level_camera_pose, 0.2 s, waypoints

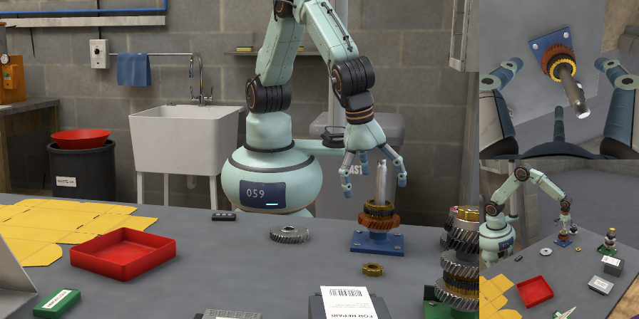R 301 324 1220, 23 96 13, 85 -26 45, 121, tips 0 -69 146, 59 34 147, -60 34 147. Base. Camera 487, 0 22 98, 100 1 0
R575581555523596513585474545121t500500500i500500500m500500500 B500500500

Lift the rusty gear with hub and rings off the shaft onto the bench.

R575599555525596513585472545121m500501500
